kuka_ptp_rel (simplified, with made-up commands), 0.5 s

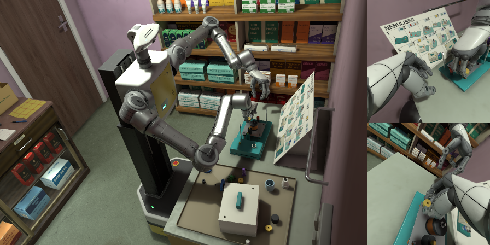R joints 57 18 -63 109 55 -68 10, 504 158 59, 0 0 -100, 15 99 0, 17, tips 16 33 134, 25 68 135, 6 66 135, -11 46 60. L joints 26 89 -48 131 58 -26 51, 529 300 108, -1 -38 -93, -94 31 -11, 32, tips 15 -27 134, 25 -74 136, 7 -75 135, -11 -43 71. Torso joints 665. Base. Camera 832 -1061 1168, -39 65 -65, 91 37 -18

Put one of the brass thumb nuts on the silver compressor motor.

R: PTP_REL {A1 -0.71, A2 -0.08, A3 -0.58, A4 -0.59, A5 -0.62, A6 0.76, A7 -0.52}
R: GRIP(2.3)
R: SET_middle({middle_x 1.1, middle_y 0.4, middle_z 0.0})
L: PTP_REL {A1 0.02, A2 -0.01, A3 -0.02, A4 -0.03, A5 0.05, A6 0.00, A7 -0.04}
L: GRIP(31.5)
